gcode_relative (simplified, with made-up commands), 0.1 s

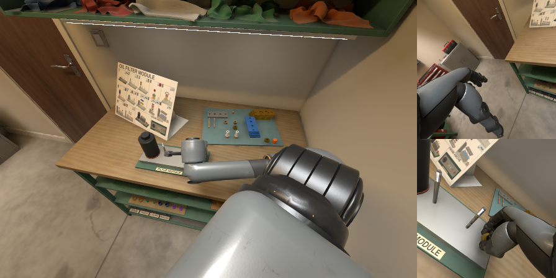R 409 -322 51, 1 1 -100, 56 -83 0, 14, tips 17 32 123, 25 61 124, 6 65 124, -14 43 56. L 542 273 254, 0 0 -100, -100 0 0, 96, tips 17 13 122, 29 -106 123, 6 -107 125, -18 -107 121. Base. Head -48 48. Camera 103 -58 623, 45 -50 -74, -74 -67 0

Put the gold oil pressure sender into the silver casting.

T1 G91 G1 X-0.7 Y-0.2 Z0.1 A0.1 B0.1 C-4.7 S0.4
T2 G91 G1 X0.2 Y-0.6 Z0.5
